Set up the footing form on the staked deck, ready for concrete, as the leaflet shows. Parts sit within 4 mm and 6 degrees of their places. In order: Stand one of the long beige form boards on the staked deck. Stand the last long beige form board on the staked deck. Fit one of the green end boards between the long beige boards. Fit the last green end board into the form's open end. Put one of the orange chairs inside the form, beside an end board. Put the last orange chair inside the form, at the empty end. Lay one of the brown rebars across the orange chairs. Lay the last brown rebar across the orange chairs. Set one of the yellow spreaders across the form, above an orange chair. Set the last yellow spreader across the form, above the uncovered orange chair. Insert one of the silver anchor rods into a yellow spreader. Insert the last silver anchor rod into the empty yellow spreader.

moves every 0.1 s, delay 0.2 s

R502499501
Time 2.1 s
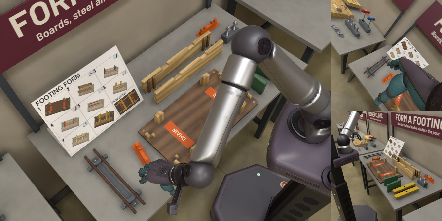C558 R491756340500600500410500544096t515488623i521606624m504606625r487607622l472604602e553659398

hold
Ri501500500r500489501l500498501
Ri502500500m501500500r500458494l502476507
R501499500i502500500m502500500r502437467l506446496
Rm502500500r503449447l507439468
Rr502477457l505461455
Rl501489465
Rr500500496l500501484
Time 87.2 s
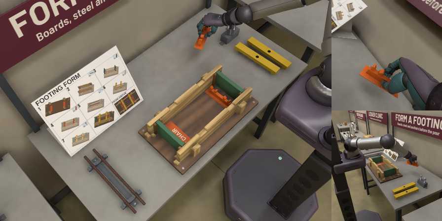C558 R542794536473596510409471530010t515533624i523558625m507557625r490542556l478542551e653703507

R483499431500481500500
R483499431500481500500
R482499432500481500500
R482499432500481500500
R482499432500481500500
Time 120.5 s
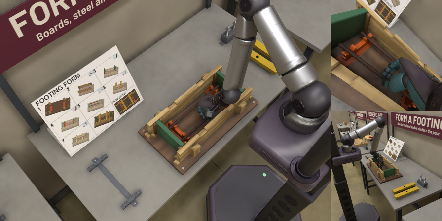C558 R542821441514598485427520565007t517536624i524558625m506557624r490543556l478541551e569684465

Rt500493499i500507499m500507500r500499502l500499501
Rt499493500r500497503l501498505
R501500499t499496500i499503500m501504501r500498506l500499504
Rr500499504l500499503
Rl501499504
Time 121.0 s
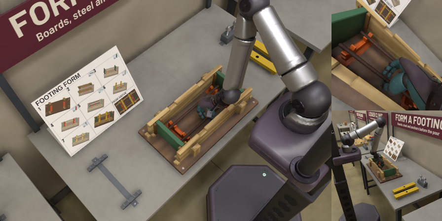C558 R542821441514598485427520565021t516529624i524565625m505564625r490541558l478540552e569684465

Rr500500502l501499504
Rr500500502l501500504
Rr500500502l500500502
R501493500r500500502
R501481500r500500502e508479494
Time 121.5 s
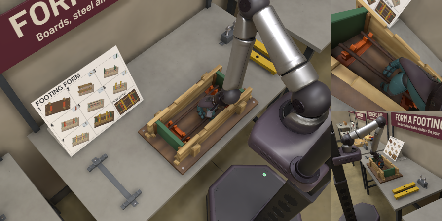C558 R542821441514598485427520565023t516528624i524566625m506566626r490540563l479539559e569684465

R503465502500501500500r500500502
R506451506500503500500
R515449515500508501500
R527457528501514501500
R538471540502519501500t499488500i500512500m500512500
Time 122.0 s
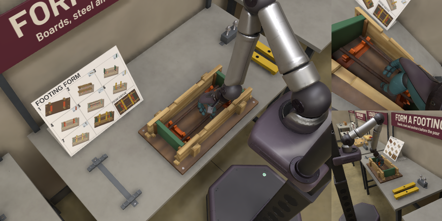C558 R543812441514598485427520566023t516528624i524566625m506566626r490540566l478539560e572674461

R543483547502522501500m500513500
R545492549502524502500t500490500i500510500e544491508
R546496550502524502500e542497510
R546498550503524501500e539499510
R546499550503524501500e534499507
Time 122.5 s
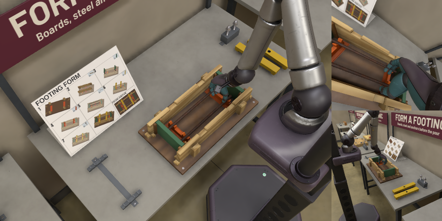C558 R556800456508598484446518582046t515517624i524577625m506578626r490540566l478539560e589660457

R546500550503524500500e529500505
R546500549503524500500
R545500549504524500500
R545499549504525500500
R545499549504525500500
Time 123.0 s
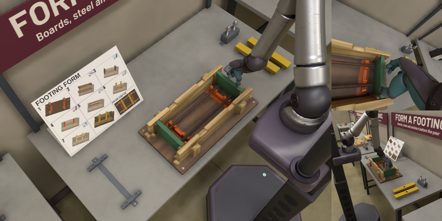C558 R574800477502599486476514596048t515516624i524578625m506579626r490540566l478539560e603660460

R545499549503524500500
R545499549503524499500
R545499549503524499500e500506505
R544499549503524499500
R544499549503524499500
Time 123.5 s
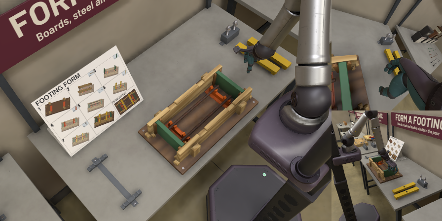C558 R593800498498600491511510599048t515516624i524578625m506579626r490540566l478539560e608660461

R544501549503524498500
R544502549503524498500
R543506547503524498500e464526514
R541510546503523498500e468532517
R537517543503521498500e487536521
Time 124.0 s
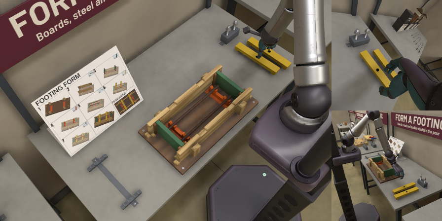C558 R611801519497600495544506590048t515516624i524578625m506579626r490540566l478539560e602665465

R534528540503519498500
R530537533502516498500
R521541522501512499500
R512536512
R505524504
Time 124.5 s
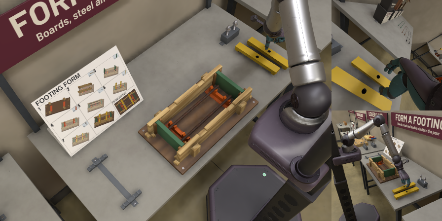C558 R626809536499600499568502573048t515516624i524578625m506579626r490540566l478539560e598680474

R501511501501501500500
hold
hold
hold
hold
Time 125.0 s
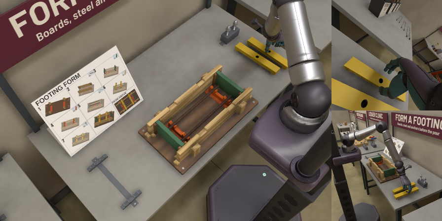C558 R629819540499600500572501569048t515516624i524578625m506579626r490540566l478539560e600690478

hold
R499499497
hold
hold
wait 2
R500509499501500499500
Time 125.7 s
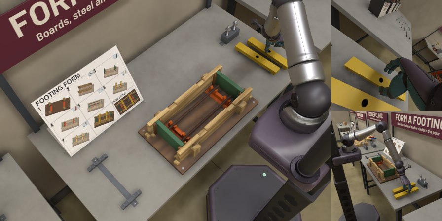C558 R629819540499600500572501569048t515516624i524578625m506579626r490540566l478539560e600690478

R500518499
R500524499
R500522499
R500514499
hold
hold
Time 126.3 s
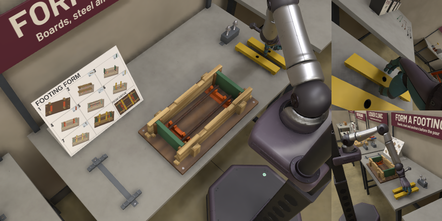C558 R629825540500600500572500569048t515516624i524578625m506579626r490540566l478539560e597696479

Rt500507500i500494500m500494500
Rt500505500i500498500m500498499
Rt501517497i499492499m500492498r500500498l501501498
Rt500504500i500495500m500495500r500500501l501500500
Rt500497500i500499500r500500501
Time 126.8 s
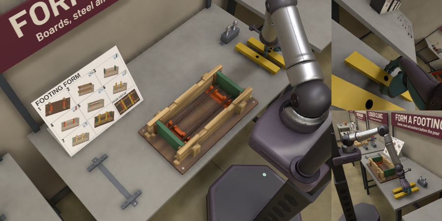C558 R629827540500600501572500569040t515520624i524575625m506575625r490540566l478539560e597697480

Rt501511498i499494499m500495499r500501500l500501500
Rt502529491i499488497m500490496r500500497l500500498
Rt504541484i498482495m500485494
Rt504538485m499484494r500500497l501500497
Rt504538484i498479494m499481493r500500497
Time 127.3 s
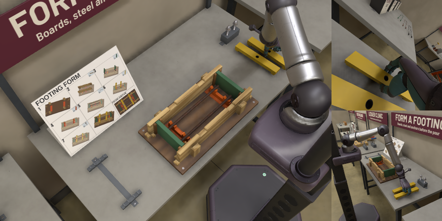C558 R629827540500600501572500569033t516524624i523572625m506572625r490541565l479540558e597698480

Rr500500497l501501498
Rr500500497l500500498
hold
Rr500501497l500500498
Rt504536485i498480494m499482493l500501498
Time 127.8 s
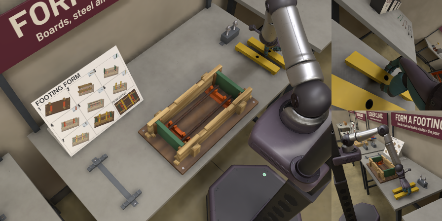C558 R629827540500600501572500569032t515525624i524572625m506572625r490540560l479540554e597698480

R500493499t504535486i498481495m499483494r500501498l500501498
R500481499r499501498
R501464499t504534487l500501499
R501448499r499501499
R500438497i498482495r500502499l500501499
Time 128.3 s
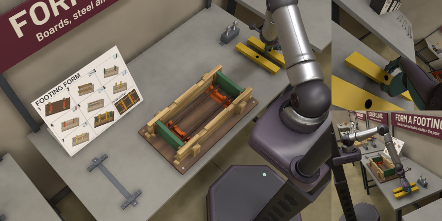C558 R629824540500600501572500569032t515525624i524572625m506572625r490541557l479541552e597696479

R497433495
R488438486t503533487m500484494e506446472
R476449474e491453470
R463465462
R456479454
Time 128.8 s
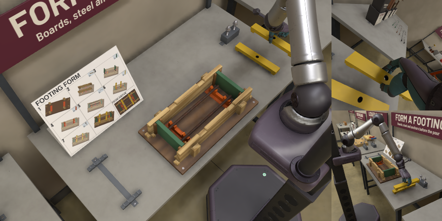C558 R627800538500600501572499569032t515525624i524572625m507572625r490543556l478542551e602675472

R452489450
R451495449
R451498449
R451499449499501500500
R452500449
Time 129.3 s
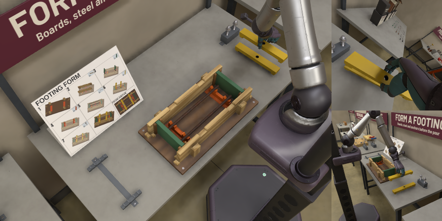C558 R608793519500600501572499569032t515525624i524572625m507572625r490543556l478542551e590663460

R451500449
R452500449
R451499449500500500500e472494477
R452499450
R451499450
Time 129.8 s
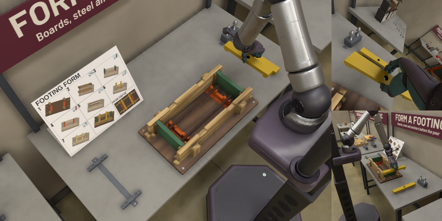C558 R588793499500600500573500568032t515525624i524572625m507572625r490543556l478542551e579658451

R452500450t504533488
R452501450
R452503450
R453505450
R457509455
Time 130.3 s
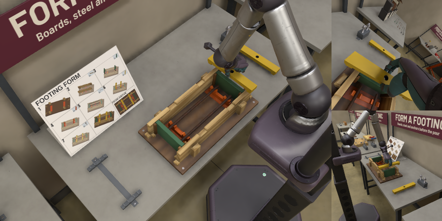C558 R568793479500600501573499568032t516525624i524572625m507572625r490543556l478542551e569657442

R466513464
R477513476
R489509487
hold
hold
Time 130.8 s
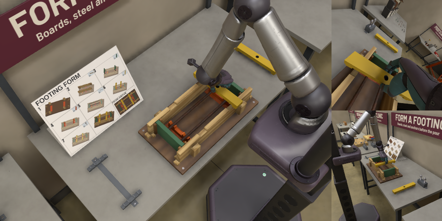C558 R552797463500600501573499568032t516525624i524572625m507572625r490543556l478542551e559661438

hold
R501499500
hold
R501499501
hold
R502499501t505532488
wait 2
Rt504534487m498484494
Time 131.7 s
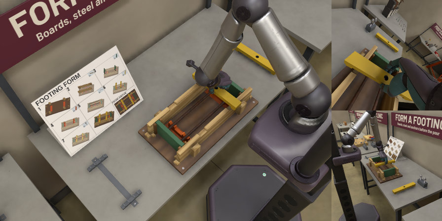C558 R552798463500600500573500568032t516525624i524572625m507572625r490543556l478542551e558662437

hold
hold
R502501499500499501500
R502504498500498502500
R502508498
